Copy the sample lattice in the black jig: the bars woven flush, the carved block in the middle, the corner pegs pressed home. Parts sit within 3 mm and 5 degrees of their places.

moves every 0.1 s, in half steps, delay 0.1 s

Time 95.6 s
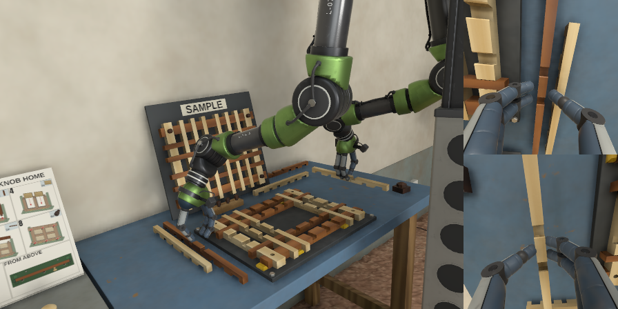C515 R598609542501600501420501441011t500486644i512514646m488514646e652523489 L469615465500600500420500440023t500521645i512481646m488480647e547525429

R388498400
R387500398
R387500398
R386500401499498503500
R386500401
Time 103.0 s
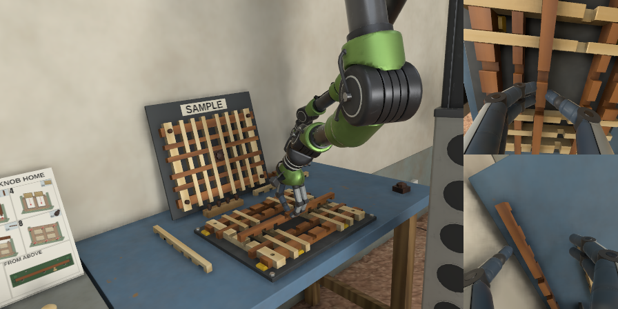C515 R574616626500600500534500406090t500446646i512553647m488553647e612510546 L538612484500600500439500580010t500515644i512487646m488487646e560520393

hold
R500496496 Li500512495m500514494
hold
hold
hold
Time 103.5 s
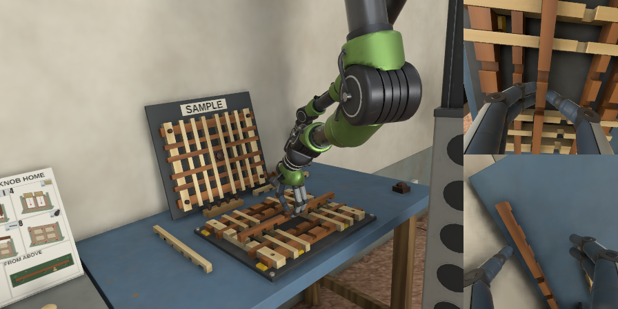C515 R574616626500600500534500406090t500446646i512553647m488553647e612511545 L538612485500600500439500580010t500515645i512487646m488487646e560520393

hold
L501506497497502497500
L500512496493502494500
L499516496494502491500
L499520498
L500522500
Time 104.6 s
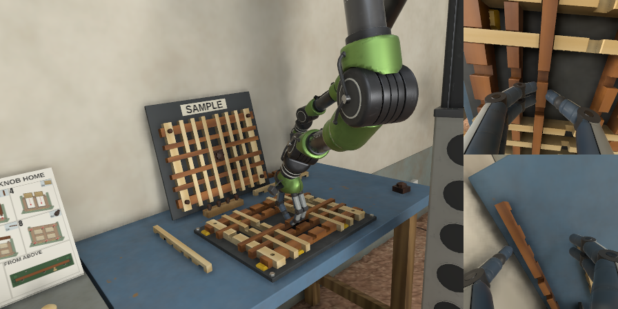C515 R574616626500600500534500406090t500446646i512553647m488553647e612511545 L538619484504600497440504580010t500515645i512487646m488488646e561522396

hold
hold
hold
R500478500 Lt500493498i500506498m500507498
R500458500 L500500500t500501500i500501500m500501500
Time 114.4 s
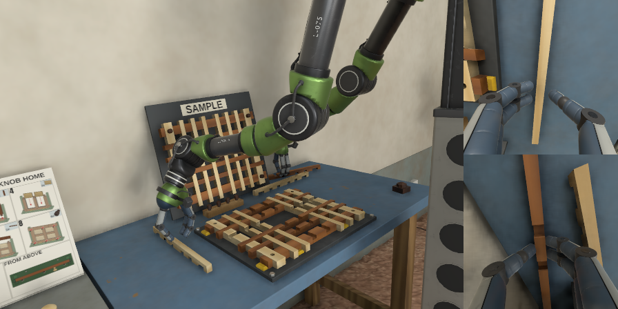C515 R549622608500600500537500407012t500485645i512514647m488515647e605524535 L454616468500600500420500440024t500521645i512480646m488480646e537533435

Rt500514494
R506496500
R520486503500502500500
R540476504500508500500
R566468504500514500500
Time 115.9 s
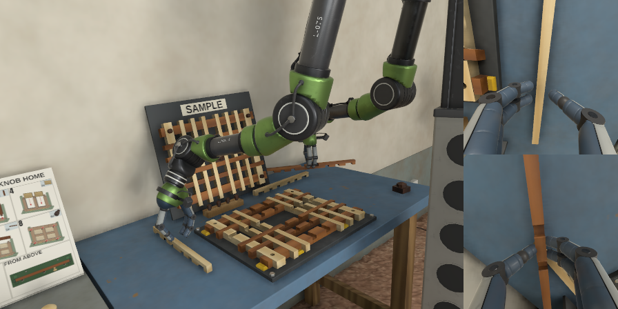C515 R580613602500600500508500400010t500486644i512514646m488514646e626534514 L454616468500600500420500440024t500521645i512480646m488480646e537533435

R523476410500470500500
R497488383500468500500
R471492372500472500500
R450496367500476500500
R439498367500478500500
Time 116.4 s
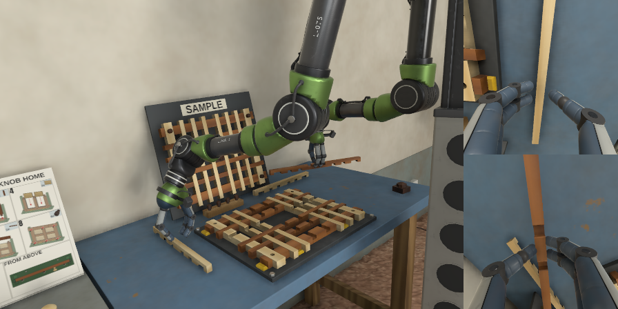C515 R582608585500600500524500403010t500486644i512514646m488514646e636536499 L454615468500600500420500440024t500521645i512480646m488480646e537533435

R433500367500480500500
R429500369498482501500
R427500369498484501500
R426500370498484501500
R425500368498484501500
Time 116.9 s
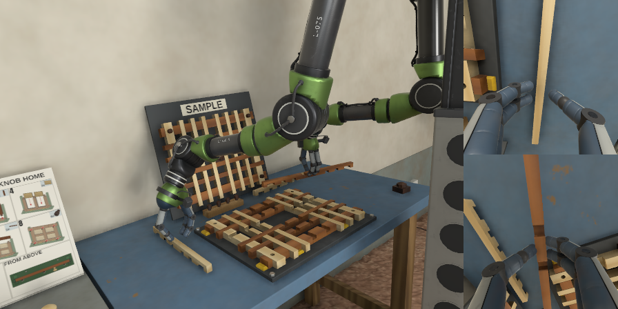C515 R570608562501600501536501407010t500486644i512514646m488514646e644535494 L454616468500600500420500440024t500521645i512480646m488480646e537533435

R425500368498484501500
R423500369498484501500
R424500371498484501500
R423498369499486503500
R423498369499486503500
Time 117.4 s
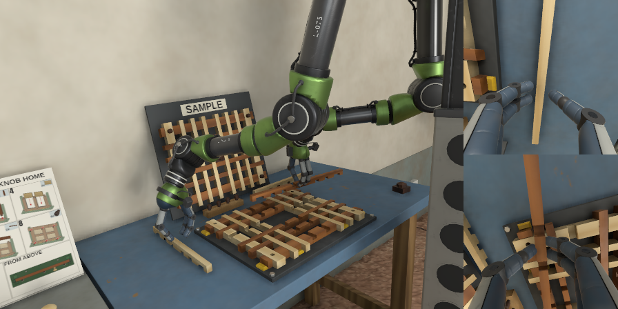C515 R553608534501600501547500412010t500486644i512514646m488514646e643535498 L454616468500600500420500440024t500521645i512480646m488480646e537533435

R423498369498484501500
R424500371498484501500
R424504373498484501500
R430510381498486501500
R443520404498488501500
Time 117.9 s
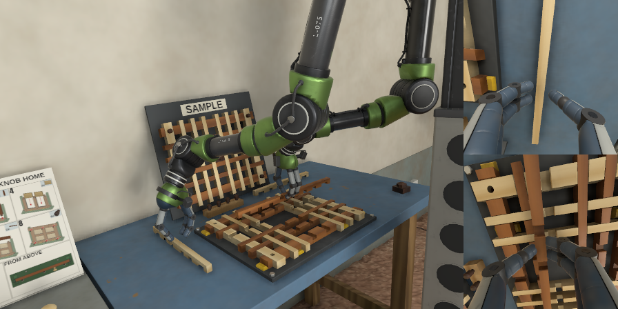C515 R538609510500600501556501417010t500486644i512514646m488514646e632536500 L454616468500600500420500440024t500521645i512480646m488480646e537533435

R460524432
R478518461
R490510480498498501500
hold
R501500497
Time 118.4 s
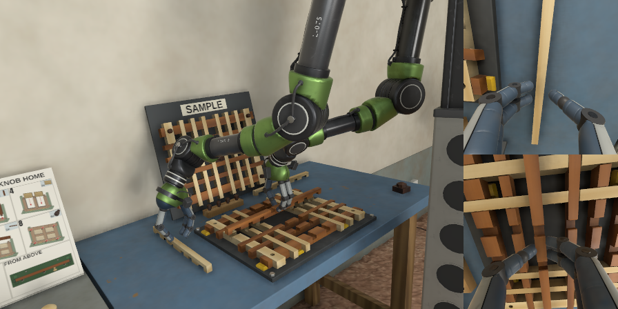C515 R529612497500600501560501420010t500486644i512514646m488514646e622535498 L454616468500600500420500440024t500521645i512480646m488480646e537533435

hold
hold
Rt500513495i500487495m500487495
hold
R503498501
hold
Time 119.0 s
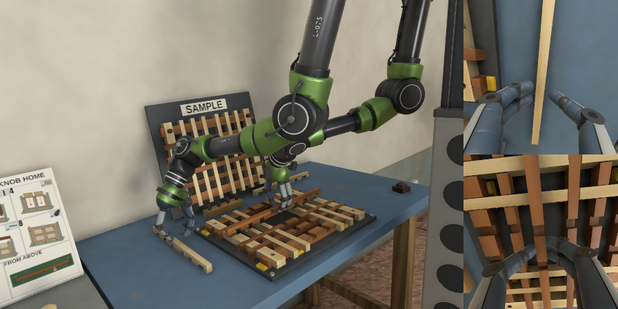C515 R529613496500600500561500420010t500486645i512514646m488514646e622535497 L454616468500600500420500440024t500521645i512480646m488480646e537533435

R505500502
R504500500
hold
hold
R498504501497500499500 L503514501
R496510501495502498500 L503528501t500496500i500504500m500503500
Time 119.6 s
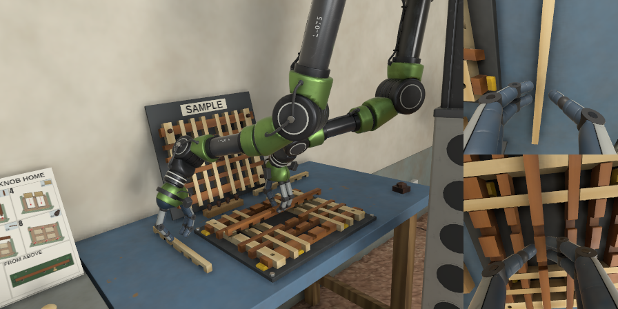C515 R529613496500600500561500420011t500486645i512514646m488514646e622535498 L454616468500600500420500440024t500521645i512480646m488480646e537533435

R496516501 L503538501i500505500m500504500
R499520503497500497500 L503538501501498502500t500496500
R500520500 L503528501t500496500i500505500m500504500
R502522499 Lt500496500i500505500m500504500
R504522499 Lt500496500i500505500m500504500
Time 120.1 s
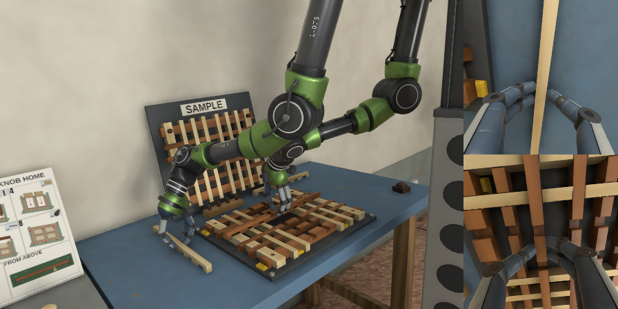C515 R528616497502600498560497420011t500486645i512514646m488514646e620534497 L454622469500600500421500439014t500516645i512485647m488484646e535532436

R504522499 Lt500501500i500499500m500501500
Lt500494498i500505498m500503499
Lt500488495i500509496m500508497
Lt500483492i500513494m500511495
R503500501 Lt500485493i500513495
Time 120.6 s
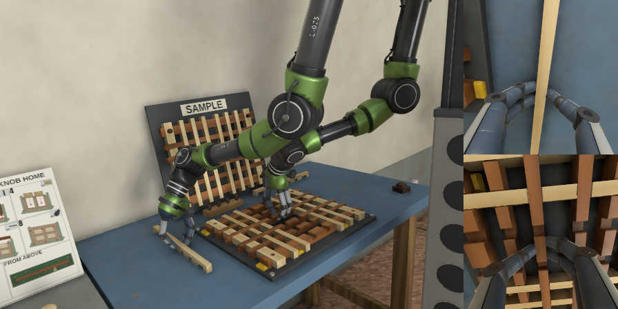C515 R529620496502600498560497420010t500486645i512514646m488514646e618534497 L454623469500600500421500439012t500515645i512486647m488486646e535532436

Lm500512496
hold
Rt500510496i500490496m500491496 Li500514495
Rt500503499i500497499m500497499 Lm500512495
Rt500499500i500501500m500501500
Rt500498500i500502500m500502500
Rt500497500i500503500m500503500
hold
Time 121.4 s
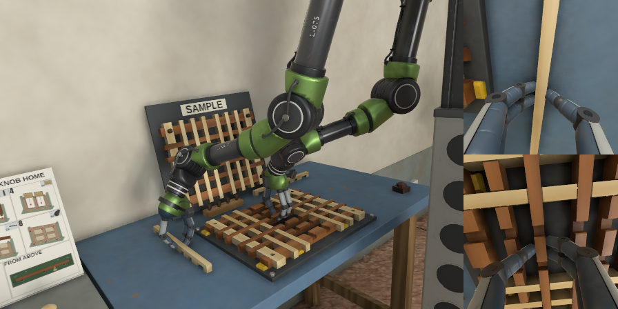C515 R529620497502600498560497420015t500484645i512516646m488516646e619534497 L454623469500600500421500439010t500514644i512486647m488486646e535532436

R502498499t500498500
Rt500498500i500502500m500501500
Rm500501500 L502494499
R502496499m500501500 L502476499
R502492499t500499500m500501500 L507454502
R503474501 L526432505
R503454507t500498500i500501500m500502500 L552422512
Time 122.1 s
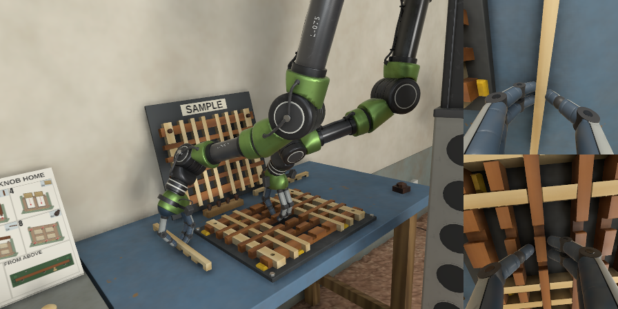C515 R528619496502600498560497420020t500481645i512519646m488518646e619534497 L454620469500600500421500439010t500514644i512486647m488486646e536533436

R509442535499500503500 L583434521
R516440569i500501500 L611456525
R523456603498502505500 L628476531
R527472623498502505500 L635490533
R528488633498502507500 L638496534
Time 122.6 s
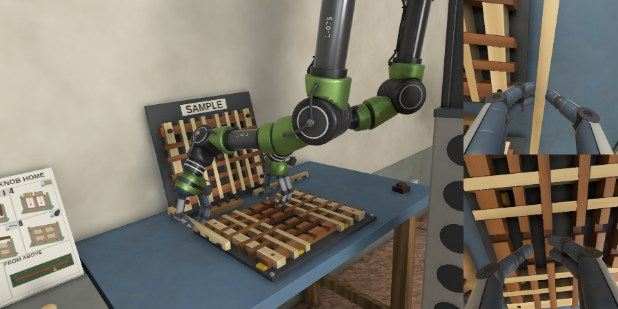C515 R530610505501600497560497420024t500479645i512520646m488520646e625535499 L469609472499600500421499439010t500514644i512486647m488486646e549535429

R530494637498500507500 L637500532
R530498637498500507500 L637500532
R530498637498500507500 L639500531
R530498637 L639500531
R531498638500502506500 L637500532
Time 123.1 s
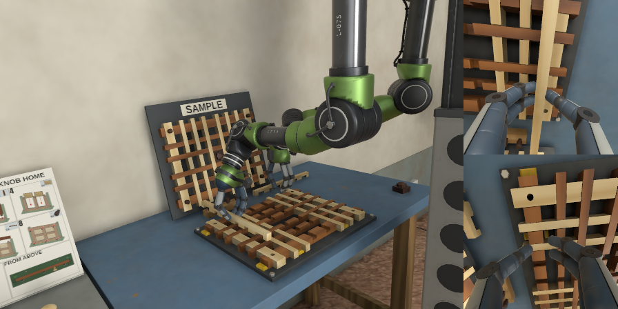C515 R536609531496600494560498420024t500479645i512520646m488520646e631536501 L496609479499600500421499439010t500514644i512487647m488486646e558536419

R531498638500502506500 L635504533
R531498638498502507500 L628510531
R531498638 L606520523
R530500637498500507500 L578526517
R528510633 L547524510
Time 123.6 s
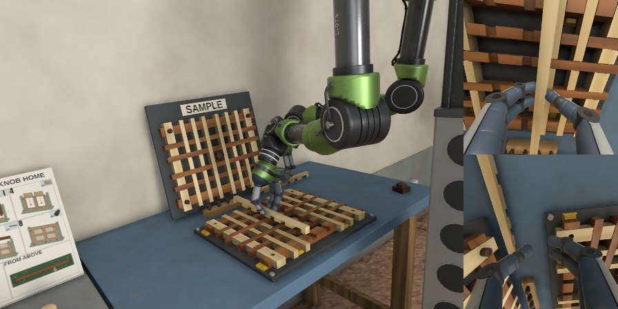C515 R541609558492599493560499420024t500479645i512520646m488520646e628535504 L521610485498600500421499439010t500514644i512486647m488486646e558535414

R527520623500500506500
R520534595
R514540563
R509532533 Lt500487495i500514494m500512495
hold
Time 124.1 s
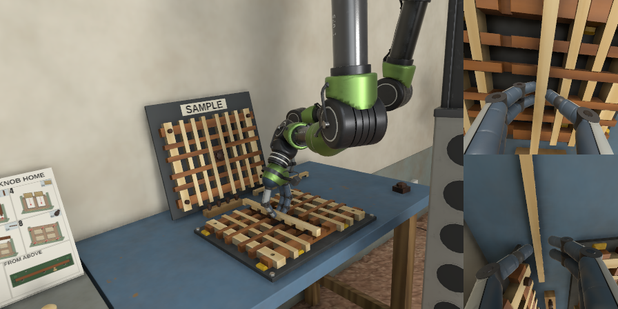C515 R546613580489599492560500420024t500479645i512520646m488520646e622534512 L527613486499600500421499439010t500514644i512486647m488486646e557535414

hold
hold
hold
hold
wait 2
R499498498
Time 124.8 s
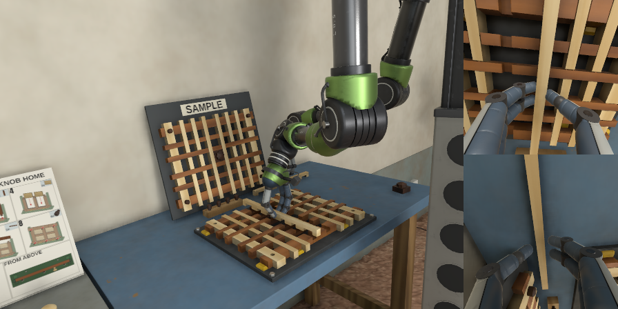C515 R547616582489599492560500420024t500479645i512520646m488520646e621534514 L527613486500600500421500439010t500514645i512487646m488486646e557535414

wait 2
R499514496498502501500 L502502499504500494500
R499528496t500503500i500496500m500496500 L500508500507500491500
R499540496i500495500m500495500 L499514498
R499540498t500504500 L499520498
R501530497t500504500i500495500m500495500 L501522497
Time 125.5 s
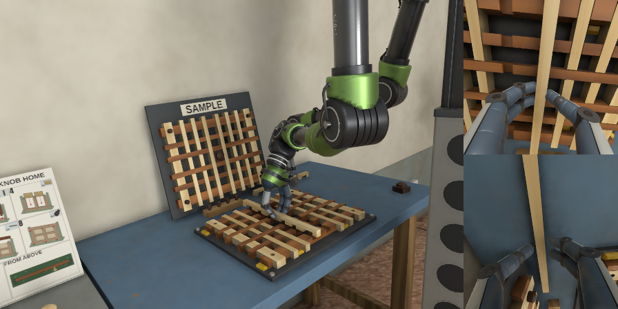C515 R546619582489599492559500419020t500481645i512517647m488518646e620533515 L527614486503600503421504439010t500514645i512487646m488486646e558535414

Ri500495500m500495500 L502524499502498499500
Rt500504500i500495500m500495500 L502524499
Rt500501499i500498499m500498499 L502524499
Rt500508497i500494497m500495497
Rt500513494i500490495m500490495
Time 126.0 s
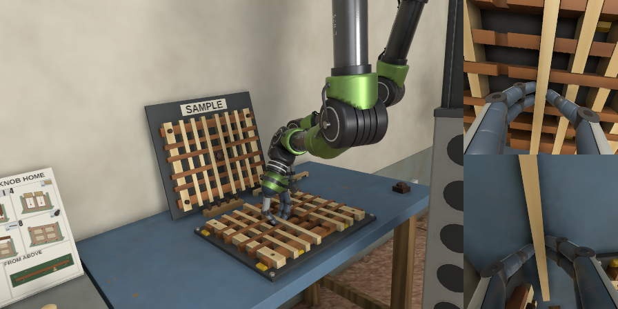C515 R546623582489599492559500419013t500483645i512513647m488514647e619533516 L527619486504600504421505439010t500514645i512487646m488487646e558535415

Rt500515493i500489495m500489495
hold
Rt500514495m500489496
Rt500513495i500489496
Lt500490496i500510496m500509496
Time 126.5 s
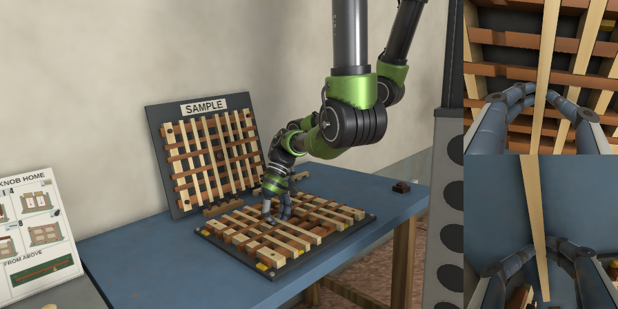C515 R546623582489599492559500419011t500485644i512513646m488513646e619533516 L527620486504600504421505439010t500514645i512487646m488487646e558535415

Lt500497499i500504499m500503499
Lt500501500i500499500m500499500
Lt500502500i500498500m500498500
Lt500503500i500497500m500497500
L499500498i500497500m500497500
Lt500502500m500498500
Li500497500
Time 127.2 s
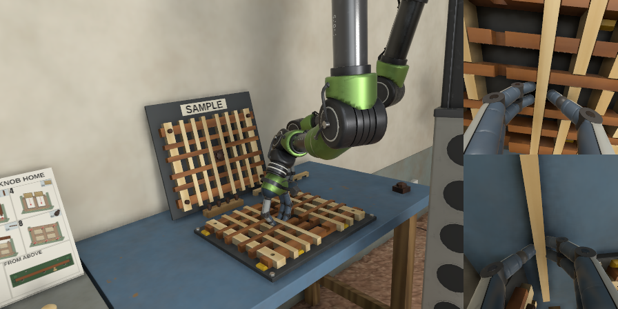C515 R546623582489599492559500419011t500485644i512513646m488513646e619533516 L527620486504600504421505439017t500518645i512484647m488483646e557535415

Lt500501500m500499500
L502496499t500501500
hold
L502496499m500499500
hold
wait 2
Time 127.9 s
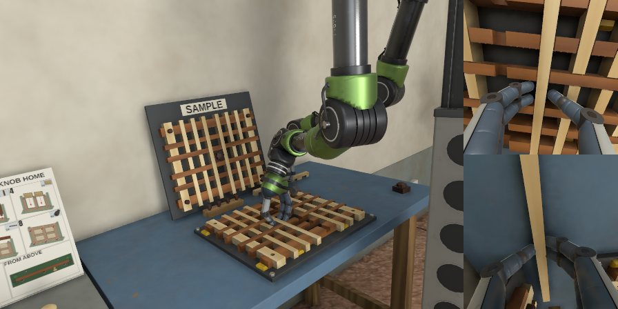C515 R546623582489599492559500419011t500485644i512513646m488513646e619533516 L527620486504600504421505439021t500520645i512481647m488481646e558535415

R502494499 L501494497
R502480499e500482500 L501480497e500482500
R502462499e500464500 L501462497e500464500
R500446500e498448501 L502448499e499448503
R501444497e497442503 L502446499e500444504
R501454497e497452503 L502456499e500452504
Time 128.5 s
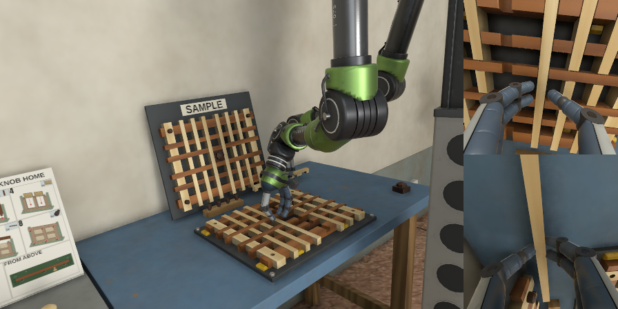C515 R546617582489599492559500419011t500485644i512513646m488513646e619529516 L527614486504600504421505439021t500520645i512481647m488481646e558531415

hold
L499488498
hold
hold
hold
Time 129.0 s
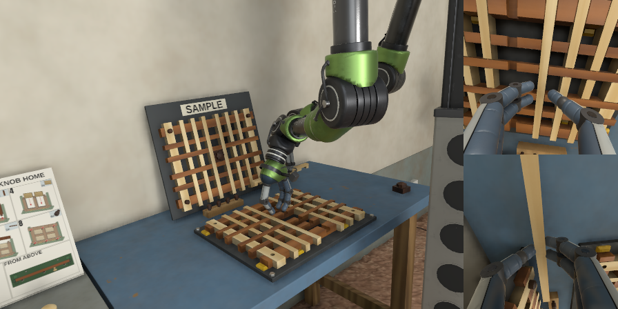C515 R546613582489599492559500419011t500485644i512513646m488513646e619523516 L527610486504600504421505439021t500520645i512481647m488481646e558525415

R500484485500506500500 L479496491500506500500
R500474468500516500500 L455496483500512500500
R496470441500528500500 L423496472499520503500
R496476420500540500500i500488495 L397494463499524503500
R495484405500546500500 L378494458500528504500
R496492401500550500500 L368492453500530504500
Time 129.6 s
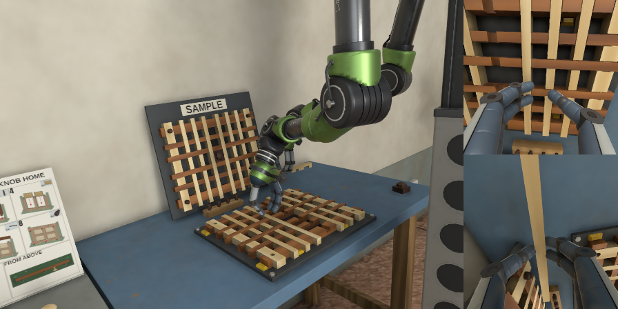C515 R546609575488599493549499413011t500485644i512513646m488513646e623524510 L517609483504600503416505445021t500520645i512481647m488481646e559525414

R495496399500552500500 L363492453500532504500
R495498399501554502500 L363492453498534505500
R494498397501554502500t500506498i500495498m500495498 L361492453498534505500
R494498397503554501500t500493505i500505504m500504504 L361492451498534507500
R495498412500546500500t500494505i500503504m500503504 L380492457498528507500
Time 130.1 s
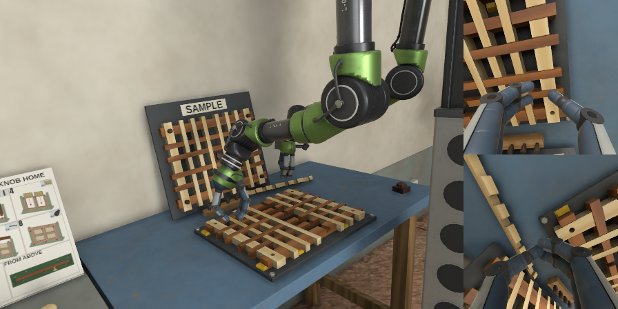C515 R544608555486599498516500401000t500496640i512504643m488504643e628525503 L491608475504600502407504465021t500520645i512481647m488481646e560525418

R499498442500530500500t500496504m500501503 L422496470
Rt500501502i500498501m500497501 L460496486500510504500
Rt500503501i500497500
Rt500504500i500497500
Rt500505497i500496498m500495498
